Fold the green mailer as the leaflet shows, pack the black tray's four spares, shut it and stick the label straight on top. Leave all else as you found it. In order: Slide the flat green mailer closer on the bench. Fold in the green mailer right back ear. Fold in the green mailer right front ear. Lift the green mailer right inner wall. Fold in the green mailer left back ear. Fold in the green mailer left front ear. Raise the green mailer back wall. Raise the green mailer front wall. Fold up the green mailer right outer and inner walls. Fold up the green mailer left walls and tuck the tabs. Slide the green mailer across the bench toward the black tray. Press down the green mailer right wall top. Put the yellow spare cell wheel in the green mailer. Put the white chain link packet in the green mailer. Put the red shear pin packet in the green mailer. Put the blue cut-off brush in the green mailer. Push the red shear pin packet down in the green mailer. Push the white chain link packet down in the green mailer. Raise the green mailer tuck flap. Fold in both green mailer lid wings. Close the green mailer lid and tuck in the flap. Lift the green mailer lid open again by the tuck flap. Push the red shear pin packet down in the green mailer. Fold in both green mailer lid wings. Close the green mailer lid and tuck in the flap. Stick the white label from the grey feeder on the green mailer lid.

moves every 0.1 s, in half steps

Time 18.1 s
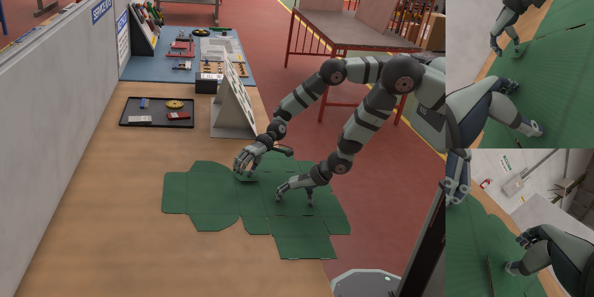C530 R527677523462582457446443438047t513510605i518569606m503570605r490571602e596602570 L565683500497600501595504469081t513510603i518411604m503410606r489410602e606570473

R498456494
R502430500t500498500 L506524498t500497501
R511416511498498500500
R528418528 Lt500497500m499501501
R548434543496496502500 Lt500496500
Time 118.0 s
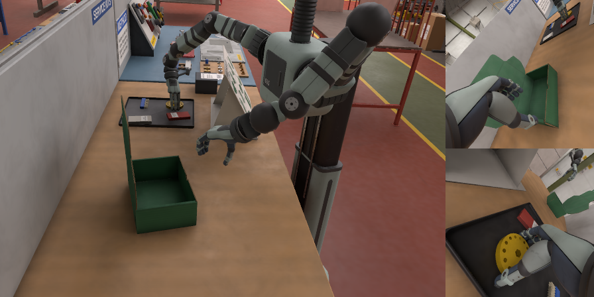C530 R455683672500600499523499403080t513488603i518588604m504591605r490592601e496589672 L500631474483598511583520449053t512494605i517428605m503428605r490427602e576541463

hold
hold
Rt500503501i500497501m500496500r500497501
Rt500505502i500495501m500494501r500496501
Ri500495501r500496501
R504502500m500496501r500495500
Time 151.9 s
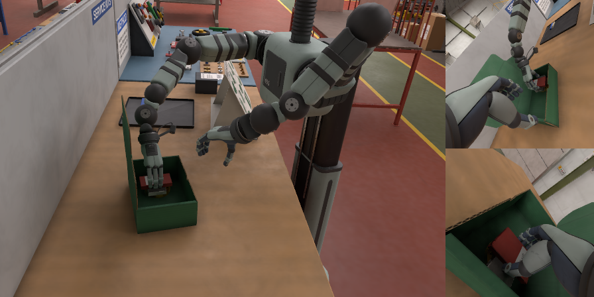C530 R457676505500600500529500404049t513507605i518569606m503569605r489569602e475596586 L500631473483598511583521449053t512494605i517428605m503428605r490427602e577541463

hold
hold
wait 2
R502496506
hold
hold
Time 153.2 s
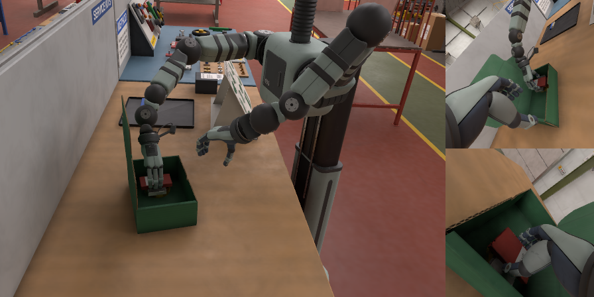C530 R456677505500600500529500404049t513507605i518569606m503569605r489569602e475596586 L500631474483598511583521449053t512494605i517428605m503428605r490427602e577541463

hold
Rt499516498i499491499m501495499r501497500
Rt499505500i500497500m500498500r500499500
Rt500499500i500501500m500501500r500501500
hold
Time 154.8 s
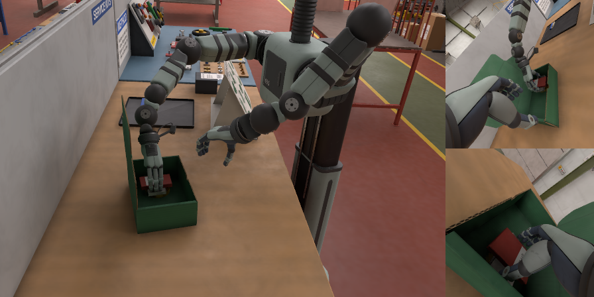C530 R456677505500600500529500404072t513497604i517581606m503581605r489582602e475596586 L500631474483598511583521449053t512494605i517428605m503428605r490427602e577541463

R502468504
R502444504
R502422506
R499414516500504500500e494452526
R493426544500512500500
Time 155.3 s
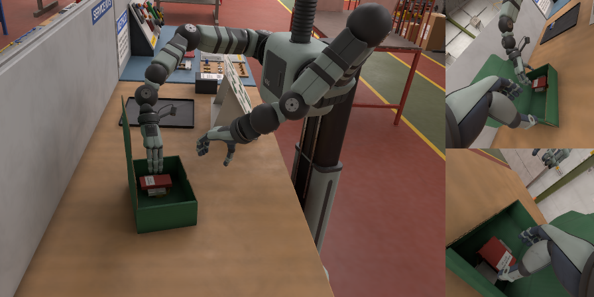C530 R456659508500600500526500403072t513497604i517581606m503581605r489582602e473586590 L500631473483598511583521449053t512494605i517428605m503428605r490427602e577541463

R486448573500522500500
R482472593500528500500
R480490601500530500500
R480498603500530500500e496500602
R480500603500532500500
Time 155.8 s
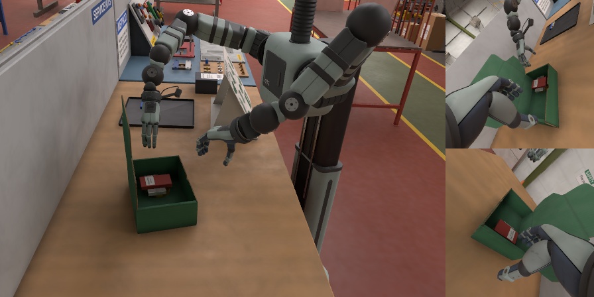C530 R450654534499600500499500400072t513497604i517581606m503581605r489582602e470579618 L500631474483598511583520449053t512494605i517428605m503428605r490427602e577541463

R480500601500532500500
R480500601500530498500
R478498603500530498500
R478500603500532500500
R480500601500532500500e531512582
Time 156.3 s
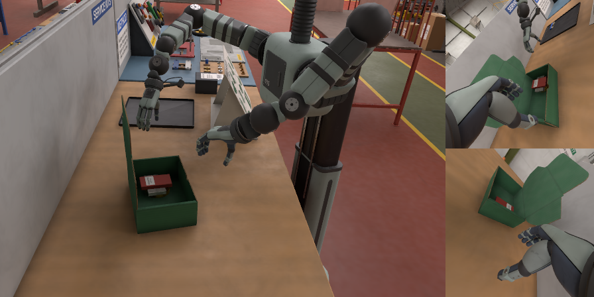C530 R445654559500600500472500404072t513497604i517581606m503581605r489582602e476579643 L500631474483598511583521449053t512494605i517428605m503428605r490427602e577541463

R480500601500532500500
R478500601500532500500
R478498601500530500500
R478498601500530500500
R478498601500532500500
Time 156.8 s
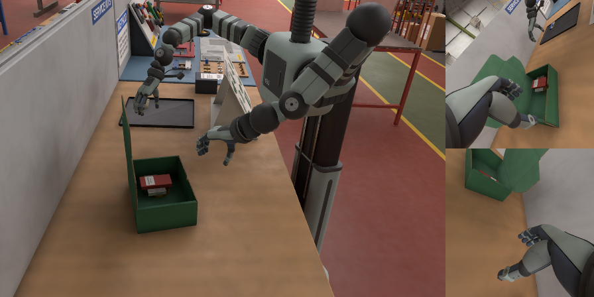C530 R438654588500600499444499417072t513497604i517581606m503581605r489582602e488582664 L500631474483598511583521449053t512494605i517428605m503428605r490427602e577541463

R480500601502532500500
R478500601502530500500
R478500601500530500500
R478498599500532500500
R478498601500532500500
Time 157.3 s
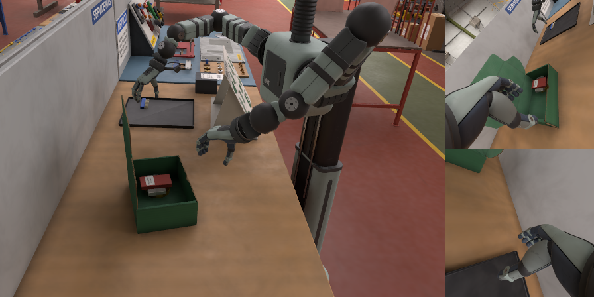C530 R432654616500600500422500438072t513497604i517581606m503581605r489582602e501588676 L500631474483598511583520449053t512494605i517428605m503428605r490427602e576541463

R478498601500532500500
R478500601500532500500
R478500599502532500500
R478498601502532500500
R478498601500532500500
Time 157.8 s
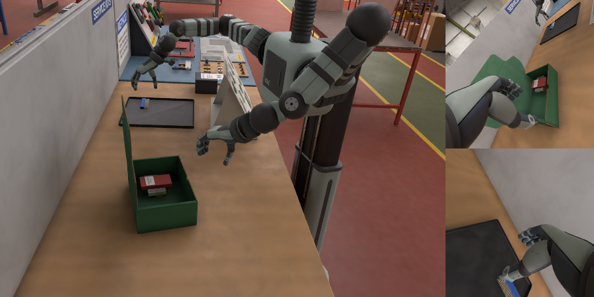C530 R425654647500600500406500467072t513497604i517581606m503581605r489582602e510593682 L500631474483598511583520449053t512494605i517428605m503428605r490427602e576541463

R478498599500530500500
R478502599502530500500
R481524585502528500500
R486548565500522500500
R494560538500512500500
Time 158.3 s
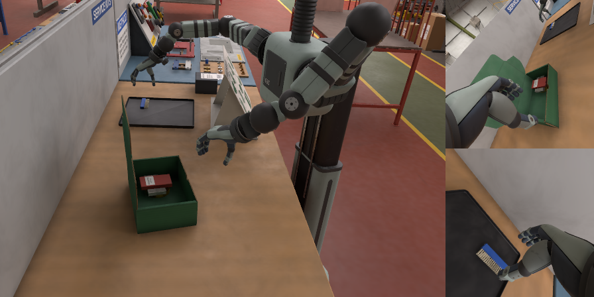C530 R420662670501600500400501491072t513497604i517581606m503581605r489582602e511594682 L500631474483598511583520449053t512494605i517428605m503428605r490427602e576541463

R499556510
R502534498
hold
R504498498
hold
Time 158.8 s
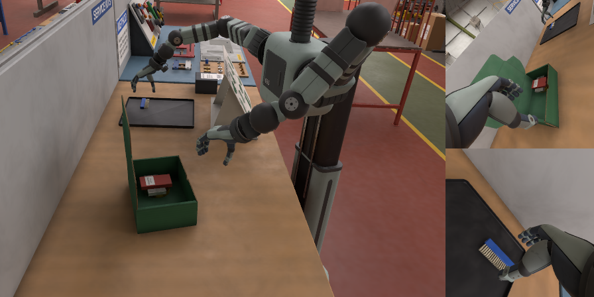C530 R420668670500600500400500491072t513497604i517581606m503581605r489582602e509595681 L500631474483598511583520449053t512494605i517428605m503428605r490427602e576541463

hold
hold
R502498496
R502498494
hold
hold
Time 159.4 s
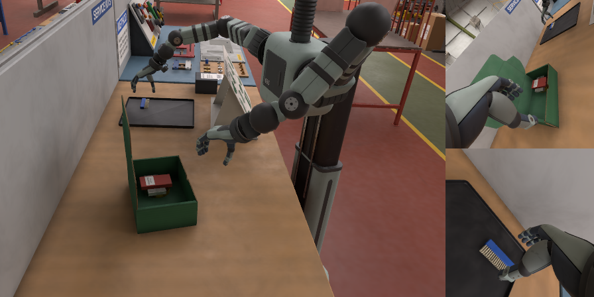C530 R420668670500600500400500491072t513497604i517581606m503581605r489582602e509595681 L500631474483598511583520449053t512494605i517428605m503428605r490427602e576541463

R504516496t500501500m500499500
R504536494500502500500t500505500i500496500m500496500r500496500
R502542494t500508500i500493500m500493500r500493500
R502540496t500510500i500491500m500490500r500490500
R504534498t500511500i500490500m500489500r500489500e486506493
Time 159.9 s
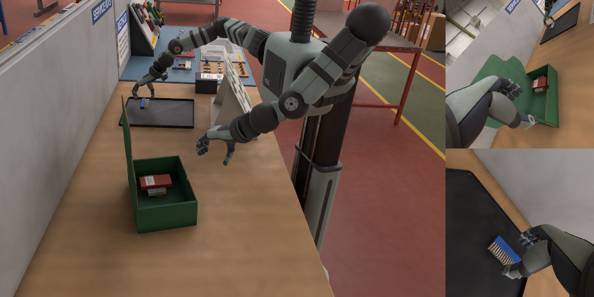C530 R420678669500600500400500492055t513506605i517573606m503573606r489573602e506595680 L500631474483598511583520449053t512494605i517428605m503428605r490427602e576541463

R504528498t500504500i500499500m500499500r500495500e488508493
R504526498t501517498i500492499m500496499r500495500e487508491
R502522498t500501500i500499500m500497500r500498500
R502512500t500501500i500496500r500497500
Rm500498500
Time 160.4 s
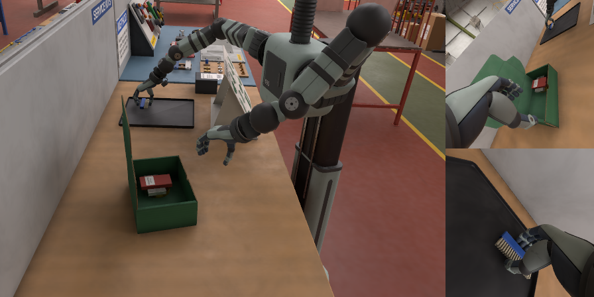C530 R420683669500600500400500492040t513514604i517567606m503567605r489567602e504596678 L500631474483598511583520449053t512494605i517428605m503428605r490427602e577541464

R504502500t499498500
Rt499498500
Rt499498500
Rt500502500i500497500m500497500r500497500
Rt500504500i500495500m500495500r500495500
Ri500495500r500495500
Rt500504500i500494500m500495500r500494500
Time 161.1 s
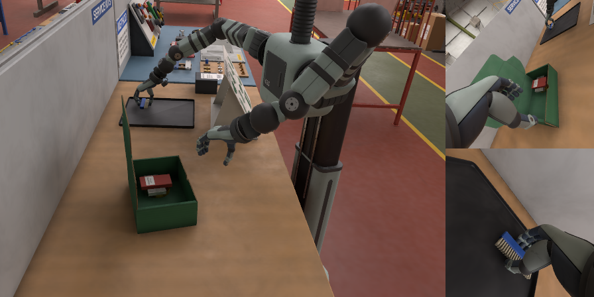C530 R420683669500600500400500492035t513515604i517563606m503562605r489562602e504596678 L500631474483598511583520449053t512494605i517428605m503428605r490427602e577541464

Rt500504500i500494500m500495500r500494500
Rt500504500i500494500m500495500r500494500
Rt500501500i500498500m501500500r500499500
Rt500508499i500496499m500500499r500498499
Rt501516497i500492498m500498499r500497499
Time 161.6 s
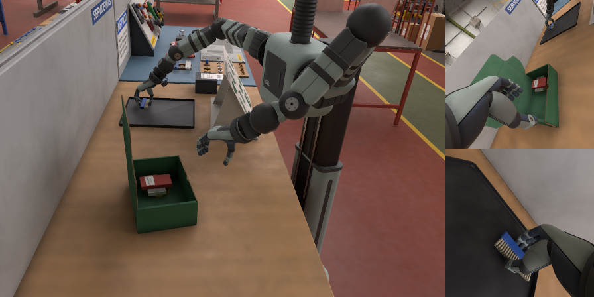C530 R420683669500600500400500492031t513515605i517559606m503559605r489557602e504596678 L500631474483598511583520449053t512494605i517428605m503428605r490427602e577541464

R504502500t501522494i500489496m500495498
R504494500i500489497
R502476500t501521495i500488497m500494499
R500456500r501496499
R504448500
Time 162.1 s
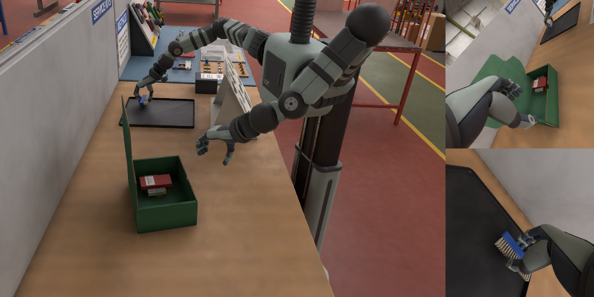C530 R420679669500600500400500492029t514517604i518559605m503558605r489557603e506596680 L500631474483598511583520449053t512494605i517428605m503428605r490427602e577541464

R504456498
R502476498
hold
hold
R502498500
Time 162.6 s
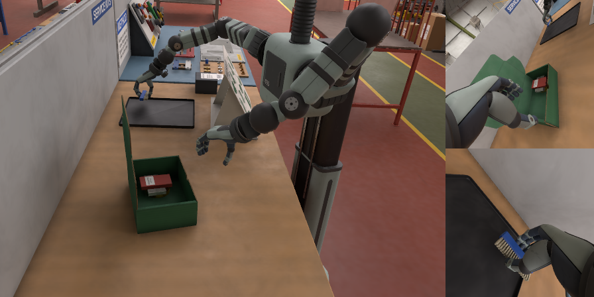C530 R420673669500600500400500492029t514517604i518558605m503558605r490557602e508595681 L500631474483598511583520449053t512494605i517428605m503428605r490427602e577541464

R504486500
R502460500
R502436494500498502500t499521494
R507420484500496502500
R512424467500490500500
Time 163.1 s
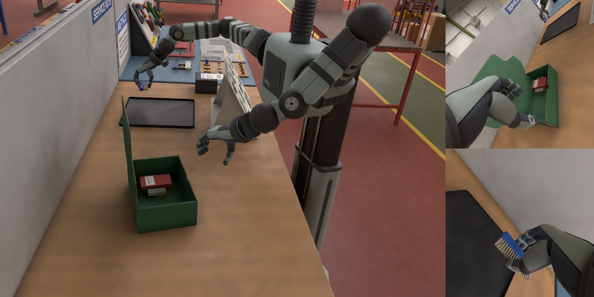C530 R421661667499600500400499491029t513517604i518558605m503558605r490557602e511596682 L500631474483598511583520449053t512494605i517428605m503428605r490427602e577541464

R518448435502480500500
R523474409502472500500
R524490397500468500500
R526496397500468500500
R526498397500468500500
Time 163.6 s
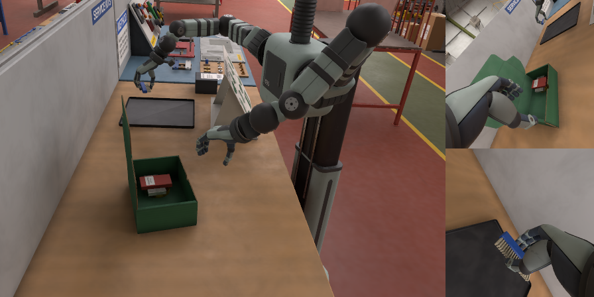C530 R426654644499600501406500466029t513517604i518558605m503558605r490557602e510594681 L500631474483598511583520449053t512494605i517428605m503428605r490427602e577541464

R528498397500468500500
R528498399500466500500
R526498399498468500500
R526498397498468500500e458484471
R526498399500468500500
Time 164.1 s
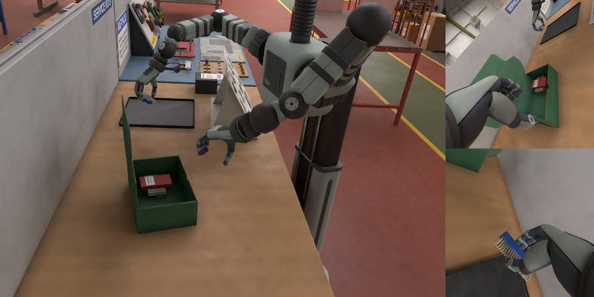C530 R433654612500600500423500436029t513517604i518558605m503558605r490557602e501588676 L500631474483598511583520449053t512494605i517428605m503428605r490427602e577541464

R526500399500468500500
R526498399500468500500
R526498399500468500500
R526498399498468500500
R526498399498468500500
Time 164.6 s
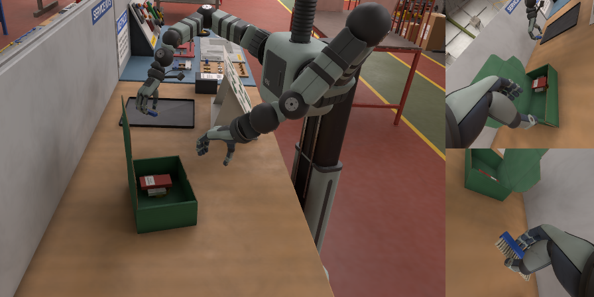C530 R439655584500600500446500416029t513517604i518558605m503558605r490557602e487582663 L500631474483598511583520449053t512494605i517428605m503428605r490427602e576541463

R526498401500468500500
R524496401500468500500e454492425
R524498401500468500500e458498423
R524498399500468500500t500521495m501494498
R524496401498468502500
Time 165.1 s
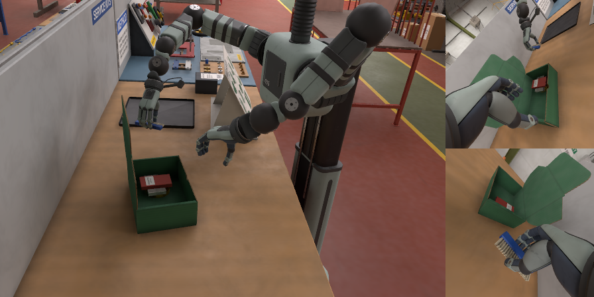C530 R445654558500600501471501404029t513517604i518558605m503558605r490557602e476579642 L500631474483598511583520449053t512494605i517428605m503428605r490427602e577541464

R526498401498468502500
R526498401500468500500
R524498401500468500500
R524498401500468500500e490512401
R524498401500468500500
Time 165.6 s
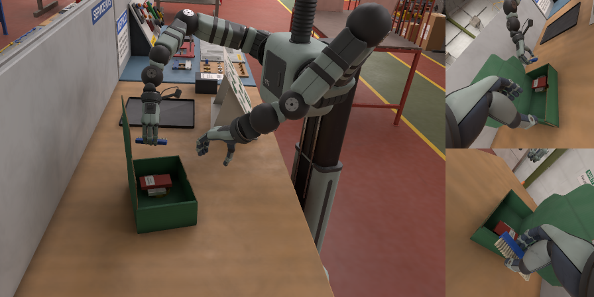C530 R451654530500600500503500400029t513517605i518558605m504558605r490557602e470579616 L500631474483598511583520449053t512494605i517428605m503428605r490427602e577541464

R524502403498470500500
R524504405498470502500
R521518419500474502500
R513546447500482500500
R507564476
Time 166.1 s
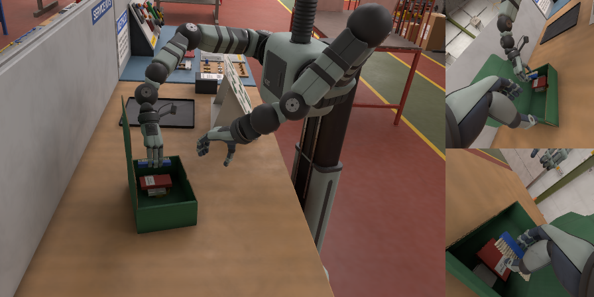C530 R457662505500600501528501404029t513517605i518558605m504558605r490557602e474585590 L500631473483598511583521449053t512494605i517428605m503428605r490427602e577541464

R502560496498498500500
R500548504
R500538504
R502526502
R504512502
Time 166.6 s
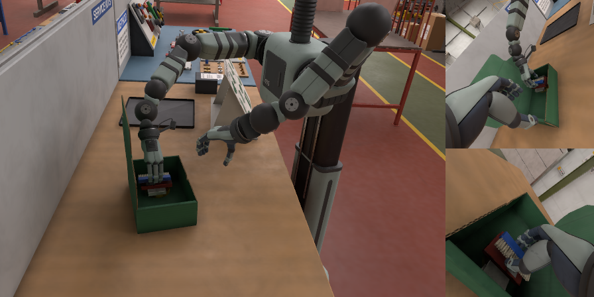C530 R457673505500600500529500404029t513517605i518558605m504558605r490557602e475593586 L500631474483598511583520449053t512494605i517428605m503428605r490427602e577541464

hold
hold
hold
hold
hold
R502498506
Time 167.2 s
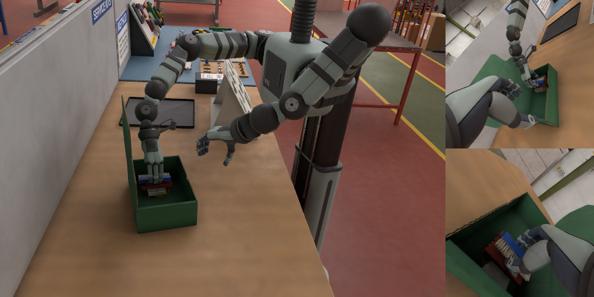C530 R457673505500600500529500404029t513517605i518558605m504558605r490557602e474593586 L500631474483598511583521449053t512494605i517428605m503428605r490427602e577541464

hold
hold
hold
R500500504
R502504504
hold
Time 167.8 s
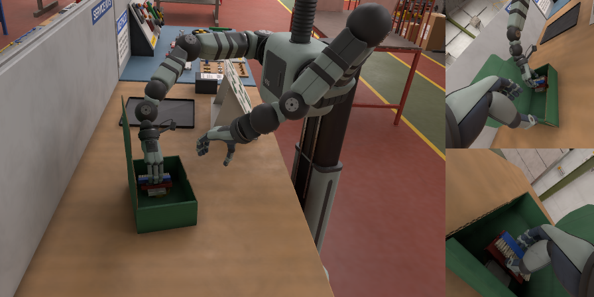C530 R457674506500600500529500404029t513517605i518558605m504558605r490557602e474593587 L500631474483598511583521449053t512494605i517428605m503428605r490427602e577541464

hold
hold
R502494502t500511498i500494499m500497499r500498500
R502486502t499500500i500499500m500499500r500499500
R502468504t500499500i500501500m500501500r500501500
R502446504
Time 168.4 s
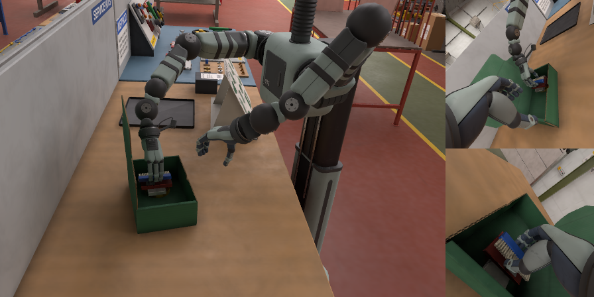C530 R457672506500600500529500404031t513515605i518559606m504558605r490557603e474591587 L500631474483598511583521449053t512494605i517428605m503428605r490427602e577541464

R501426510t500501500i500501500m500502500r500502500e495462520
R503418520498504500500t500499500i500501500
R503428548496510502500t500496500i500505500m500505500r500505500
R503444576496514502500t500493500i500509500m500508500r500510499
R502460596494516500500t500495500i500509500m500509500r500510499
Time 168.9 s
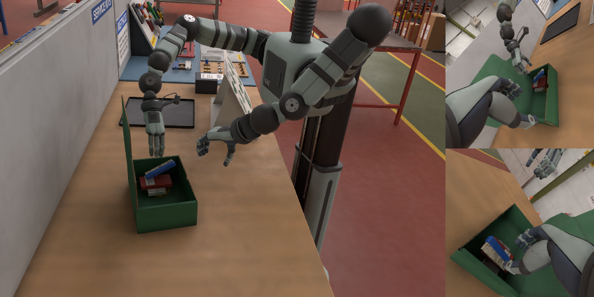C530 R457652515499600498522498402041t513511605i518564606m504564605r490564603e471579603 L500631473483598511583521449053t512494605i517428605m503428605r490427602e577541463

R504472602494518500500
R504476602494520500500r500503500
R506476603494520500500e515494617
R506476603494520500500e523502616
R504476604494520500500t500501500e533504612
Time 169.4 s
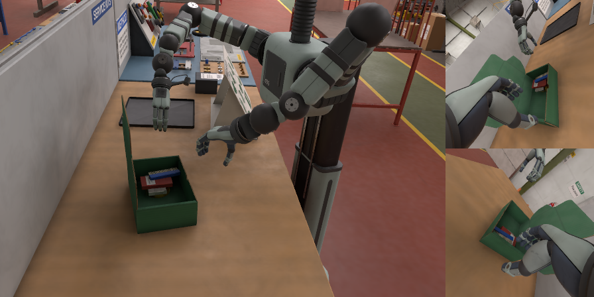C530 R457645543498600492503492400049t513508605i518570606m504570605r490570602e474576636 L500631474483598511583521449053t512494605i517428605m503428605r490427602e577541463

R504476604494518500500e544506609
R504476602494518500500
R502476602494520500500m499500500 L502498502
R504476602494520500500
R504476602494520500500
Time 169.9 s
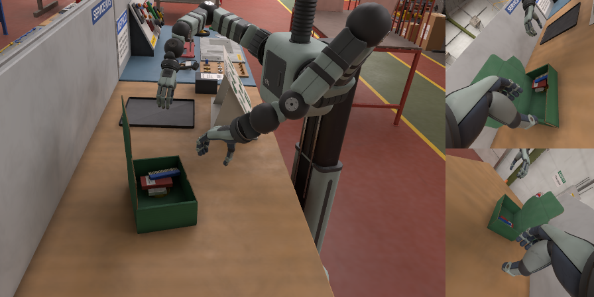C530 R458638572496599486484485402048t513509605i518570606m503570605r490570602e490579665 L500631474483598511583521449053t512494605i517428605m503428605r490427602e577541463

R504476602494520500500
R502478602494520500500
R502478598494520500500
R503480584496516500500
R502484564498512500500
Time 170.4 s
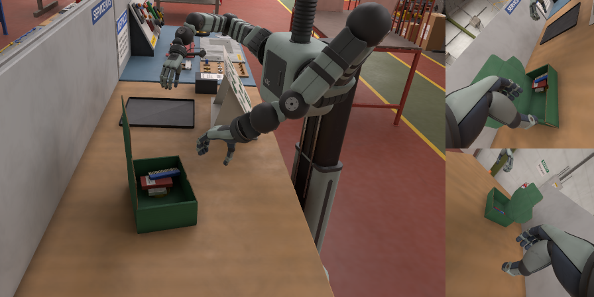C530 R459632599493598481467480408048t513509605i518570606m503570605r490570602e512593683 L500631474483598511583520449053t512494605i517428605m503428605r490427602e576541463

R502490534
R501496510500502500500
hold
hold
hold
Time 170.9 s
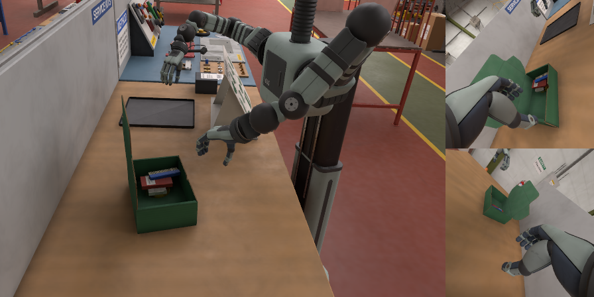C530 R458631603492598481464479409048t513509605i518570606m503570605r490570602e516596684 L500631474483598511583520449053t512494605i517428605m503428605r490427602e576541463

hold
R504500498
hold
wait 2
B499504499
B497517496
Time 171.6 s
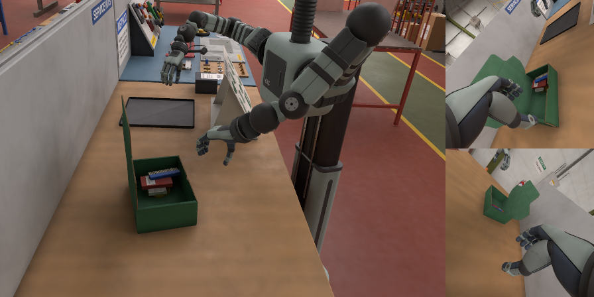C530 R459632603492598480464479409048t513509605i518570606m503570605r490570602e516596684 L500631474483598511583520449053t512494605i517428605m503428605r490427602e577541463

B495531493
B493540491
B493540492
B495530494
B498512498
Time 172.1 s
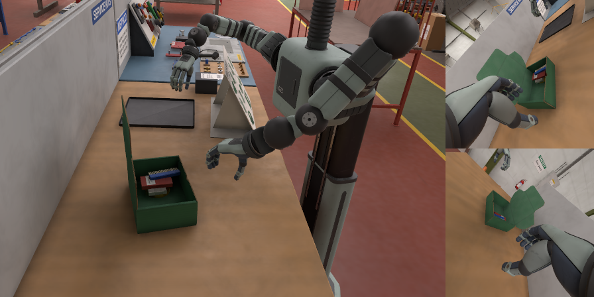C530 R470630587491598482462480410048t513509605i518570606m503570605r490570602e528596669 L508632457482598512582521447053t512494605i517428605m503428605r490427602e582541446

hold
hold
hold
hold
hold
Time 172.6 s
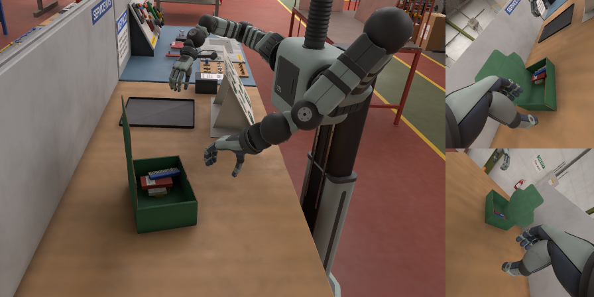C530 R468632591492598480461479410048t513509605i518570606m503570605r490570602e528596669 L506631461483598511582520446053t512494605i517428605m503428605r490427602e582541447

hold
hold
hold
hold
L490508525498488496500t500502500i500498500m500498500r500498500e467484520
